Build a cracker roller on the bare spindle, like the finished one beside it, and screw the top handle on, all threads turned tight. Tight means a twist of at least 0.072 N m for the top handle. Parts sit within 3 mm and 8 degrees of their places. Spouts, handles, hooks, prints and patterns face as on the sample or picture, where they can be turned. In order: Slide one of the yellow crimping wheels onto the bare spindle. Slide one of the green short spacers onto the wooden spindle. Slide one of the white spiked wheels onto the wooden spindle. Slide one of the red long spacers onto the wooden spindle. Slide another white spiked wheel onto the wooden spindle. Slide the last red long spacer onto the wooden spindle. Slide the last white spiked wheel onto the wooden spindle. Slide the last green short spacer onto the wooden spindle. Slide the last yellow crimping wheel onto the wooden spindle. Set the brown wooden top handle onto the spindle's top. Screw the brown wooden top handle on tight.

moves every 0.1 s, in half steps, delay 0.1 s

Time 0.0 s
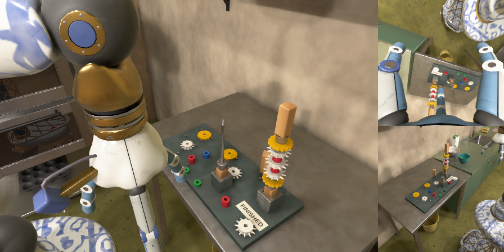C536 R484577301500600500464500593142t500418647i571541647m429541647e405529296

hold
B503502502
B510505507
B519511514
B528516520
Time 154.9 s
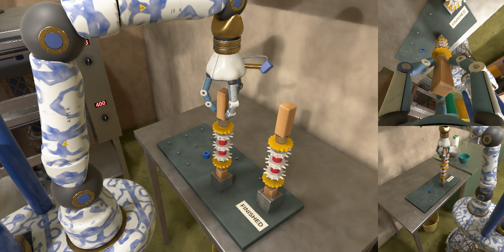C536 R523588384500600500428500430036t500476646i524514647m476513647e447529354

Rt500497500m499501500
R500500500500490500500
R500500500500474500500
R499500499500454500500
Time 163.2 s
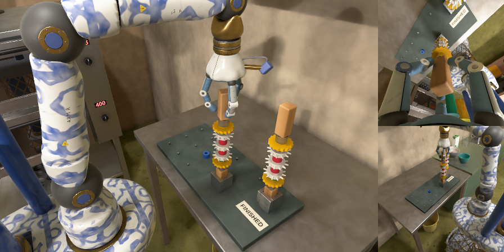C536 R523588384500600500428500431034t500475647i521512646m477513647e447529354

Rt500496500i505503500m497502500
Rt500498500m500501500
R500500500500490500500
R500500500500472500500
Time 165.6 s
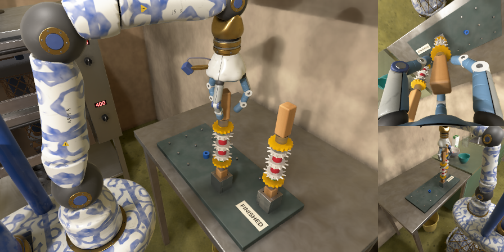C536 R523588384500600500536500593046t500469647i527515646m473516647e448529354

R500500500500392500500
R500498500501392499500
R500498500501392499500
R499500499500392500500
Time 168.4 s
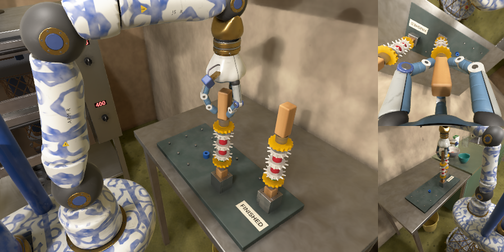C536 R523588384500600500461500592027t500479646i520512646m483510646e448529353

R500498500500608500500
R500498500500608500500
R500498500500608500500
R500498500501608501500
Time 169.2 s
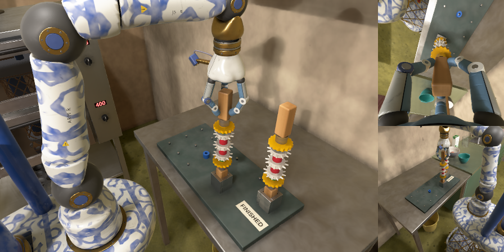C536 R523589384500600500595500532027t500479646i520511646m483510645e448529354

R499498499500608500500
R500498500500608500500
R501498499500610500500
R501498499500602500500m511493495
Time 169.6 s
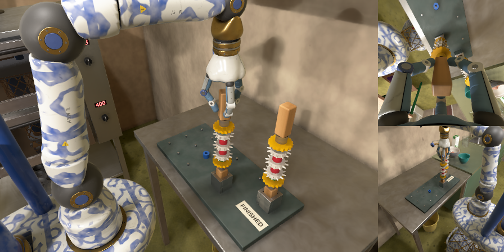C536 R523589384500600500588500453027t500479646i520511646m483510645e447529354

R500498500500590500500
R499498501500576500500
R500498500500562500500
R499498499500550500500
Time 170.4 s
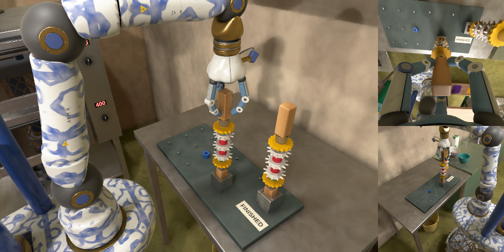C536 R523589384500600500508500400027t500478646i521511646m483511646e448529354

R500498500500530500500i489492494m506495497
R500498500500528500500
R500498500500528500500t501509496i487493494m506494497
R501498499500524500500t501511495i484493492m506492496
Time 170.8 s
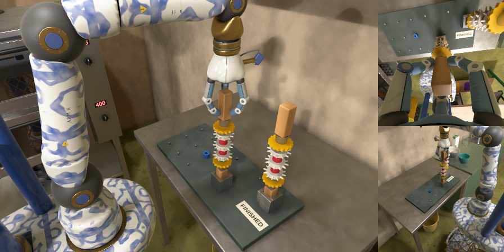C536 R523589384500600500486500401028t500478646i523510646m484512646e447529354

R501500499500490500500t501510495i482494492m504491496
R501500499500480500500t501510496i481495492m503490497
Rt501510496m503490497
hold
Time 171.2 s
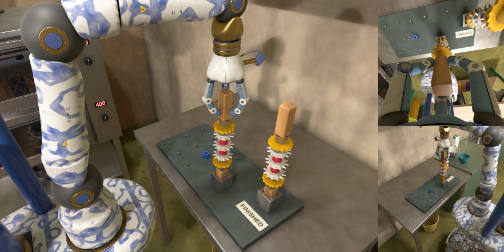C536 R523589384500600500486500401027t500478646i522510646m485511645e448529354

hold
Rt500505498i491497497m502496498
Rt500501500i500500501m501500500
Rt500499500i501500500m499500500
Rt500498500i501501500m498500500
R500500500t500498500i501501499m498501500
Rt500497500i502502500m497501500
Rt500491500i506505500m490505501
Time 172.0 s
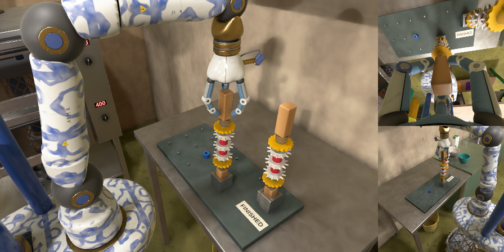C536 R523589384500600500486500401033t500475646i525511646m482512646e448529354

Rt500486500i510508500m485507501
Rt500488500m487506501
Rm491504500
Ri502502500
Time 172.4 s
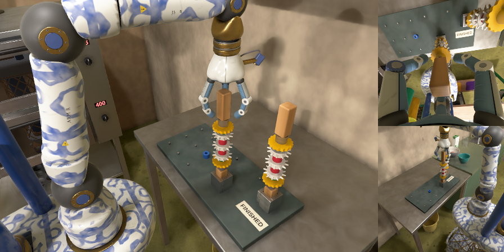C536 R523589384500600500486500401060t500461647i534518647m468519647e447529354

hold
R500492500500498500500
R500476500500492500500
R500458500500488497500
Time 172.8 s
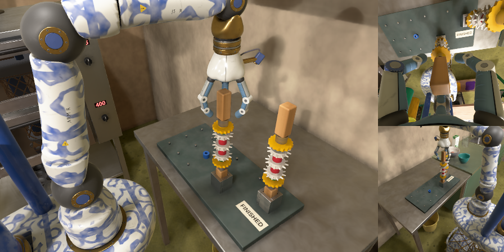C536 R523587384500600500487500401064t500460647i535519647m465520647e448529354

R500444500503486494500
R494432497504490490500
R487426493507496484500
R473436487508498480500
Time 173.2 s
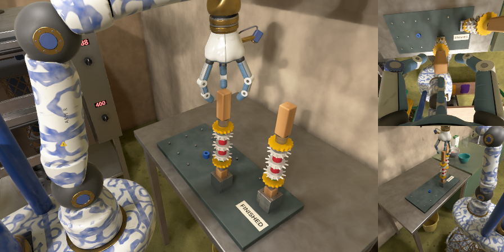C536 R522574384506600503495503400064t500460647i535519647m465520647e446528353

R456456482510500479500
R449474478508500483500
R453486479506500486500
R466494486504500490500
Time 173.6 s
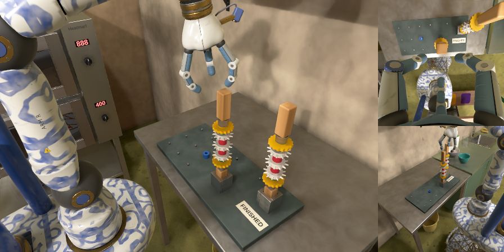C536 R514565380520597509497510401064t500460647i535519647m465520647e431527344

R476496490503500494500
R487498493
hold
R500500500500500500500
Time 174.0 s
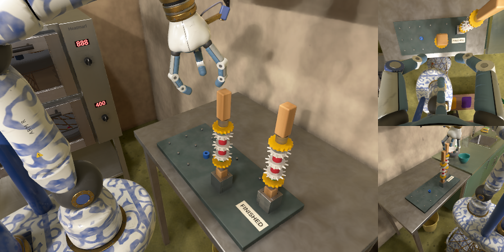C536 R509565378524596511497512401064t500460647i535519647m465520647e423528340

hold
hold
hold
hold
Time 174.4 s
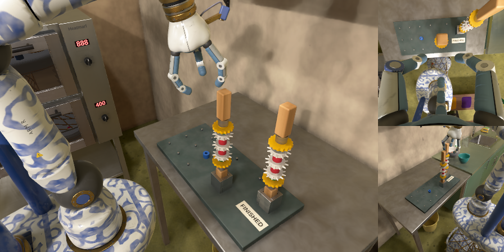C536 R509565378524596511497512401064t500460647i535519647m465520647e423528339

hold
hold
hold
hold
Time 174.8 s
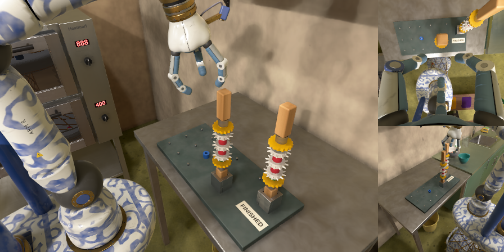C536 R509565378524596511497512401064t500460647i535519647m465520647e423528339

hold
hold
hold
hold
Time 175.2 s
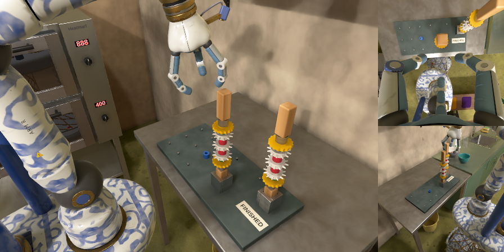C536 R509565378524596511497512401064t500460647i535519647m465520647e423528339

done
